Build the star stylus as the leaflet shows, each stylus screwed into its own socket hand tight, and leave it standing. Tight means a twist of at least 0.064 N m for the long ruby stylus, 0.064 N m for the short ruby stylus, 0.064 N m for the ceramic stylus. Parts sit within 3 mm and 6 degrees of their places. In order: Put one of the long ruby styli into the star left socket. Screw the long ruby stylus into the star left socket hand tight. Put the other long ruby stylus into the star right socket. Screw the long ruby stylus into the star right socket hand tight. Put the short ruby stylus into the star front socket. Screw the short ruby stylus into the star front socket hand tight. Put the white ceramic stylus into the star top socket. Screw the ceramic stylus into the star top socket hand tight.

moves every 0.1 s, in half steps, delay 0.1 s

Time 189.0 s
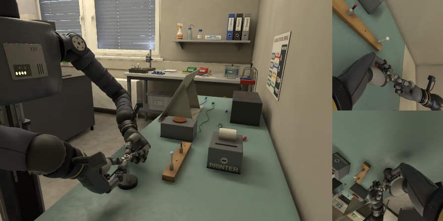C517 R471578374540510591511598484000t509539623i524551624m506557626r489543556l478541551e380514309 L476579389480499402417447518003t515464624i524447625m507444625r490457556l478458551e442564517

Rt501499500i500502500m499500500
Rt501497500i501503500m499501500 Lt501485495m499509495
Rt501496500i501505500m499502499
R500502500t501496500i500506500m500503499
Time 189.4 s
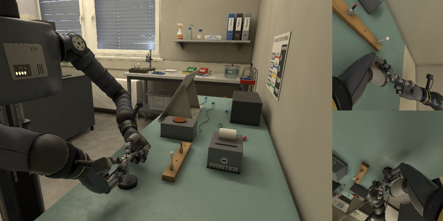C517 R471578374540509591506599487004t509537623i524553624m505559626r489543556l478541551e381514310 L476579389480499402417447518003t515464624i524447625m507444625r490457556l478458551e442564517

Rt503494501i500510501m501506499r500499502l500500503
Rt504495501i499509501m501504500r500498506l500499503
Rt504497501i500506501m501502500r500499504l501498506
Rm501500500l500499504
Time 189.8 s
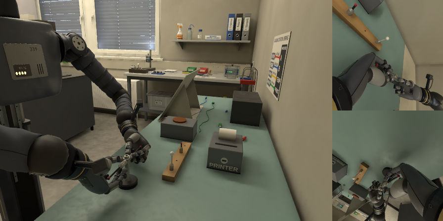C517 R470578374540509591506599487018t513531624i524563625m505564625r490541560l478541554e381514310 L476579389480499402417447518003t515464624i524447625m507444625r490457556l478458551e442564517

R500500500500498500500r500500502
R502502499507490496500t501500500l500500502
R504504500515484494500r500500502
R503504498513488495500r500500502
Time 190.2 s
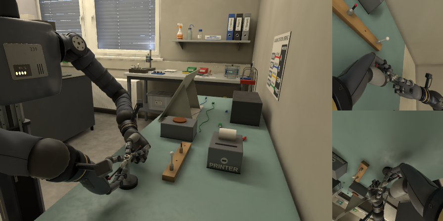C517 R470578374535505593509599491019t514530624i524564625m506564625r490541562l478540558e380516310 L476579389480499402417447518003t515464624i524447625m507444625r490457556l478458551e442564517

R502500499r500500502l501500501
Rr500500502
hold
Rt500498500i500501500m500501500r500500501l500499501 L501504502
R500502500501500497500r500499501
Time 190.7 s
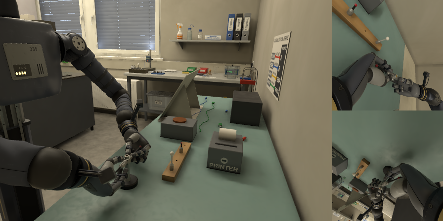C517 R471578374532501595510599496019t515530624i524564625m506564625r490541565l479540559e380520311 L476579389480499402417447517003t515464624i524447625m507444625r490457556l478458551e442564517

L501502502t501489497i498504499m499507497
R502502499501500497500 L501500502t500496499i499501500m500502499
R502500499498500492500 Lt500501500i500499500m500499500
R500500500489500467500 L500500500t500502500i501498500m500498500
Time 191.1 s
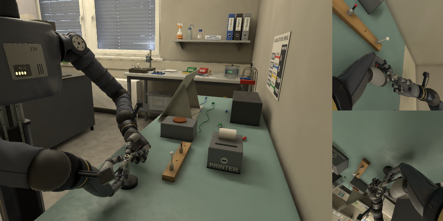C517 R471578374532500595512599496022t515528624i524565625m506565625r490540566l478539560e380521311 L476578389480500402417447517004t515464624i524446626m506444625r490457556l478458551e442564517

R498500501481500442500 L500500504t500503500i501496500m500497500
R498500501477500430500 L505498525t500504500i500496500m500496500
R497500499475500431500 L511498549t500507500i500491500m500493500r500501504l500502504
R498500501482502451500 L519500574t500504500i499492500l500501503
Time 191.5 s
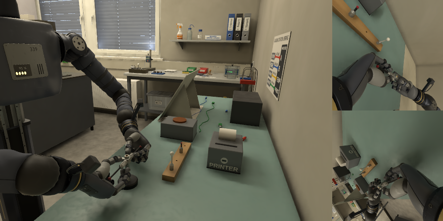C517 R471578374531499595547587485022t515528624i524565625m506565625r490540566l478539560e372528310 L476578392480500402417447517011t515468624i525443626m507440625r490457556l478458551e442563519

R500500500492502473500 L526500588502502499500r500502507l501502506
L532496574515508489500r500501503l500500503
R500502500499500498500 L537492550530514481500t500498500i500501500m500501500r500501506l501501505
L542490529539516476500t500494499i500504499m500503499r500500503
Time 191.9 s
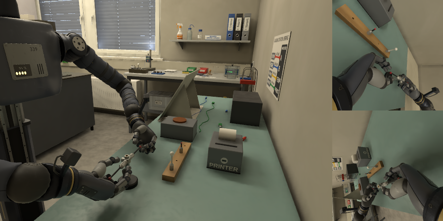C517 R471578374532500595567571478022t515528624i524565625m506565625r490540566l478539560e366536312 L481578408478506403416449516022t515472624i524435626m507435626r490459562l478460556e445550533

L544492517544516473500t500498500i500502500m500502500r500500503
L543490511546518472500t500496499i500503499m500503499
L543490511545518470500t500502500i500499500m499500500r500500501
L542490509545518470500t500501500
